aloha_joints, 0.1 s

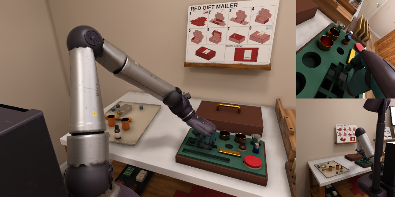R joints -27 31 -51 113 -29 38 96, 442 -227 50, 0 -10 -100, -2 -100 10, 7, tips 15 30 124, 15 61 125, 7 45 63, -11 43 56, -22 42 51. Torso joints 569. Base. Camera -203 -313 521, 82 42 -39, 42 -90 -7
[-0.472, 0.538, -0.891, 1.964, -0.503, 0.656, 1.674, 0.08, 0.015, 0.030, 0.124, 0.015, 0.061, 0.125, 0.007, 0.045, 0.063, -0.011, 0.043, 0.056, -0.022, 0.042, 0.051, 0.569, 0.000, 0.000, 0.000]

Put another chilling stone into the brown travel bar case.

[-0.438, 0.518, -0.869, 1.956, -0.479, 0.658, 1.636, 0.09, 0.015, 0.028, 0.124, 0.015, 0.063, 0.125, 0.007, 0.045, 0.063, -0.011, 0.043, 0.056, -0.022, 0.042, 0.051, 0.569, 0.000, 0.000, 0.001]
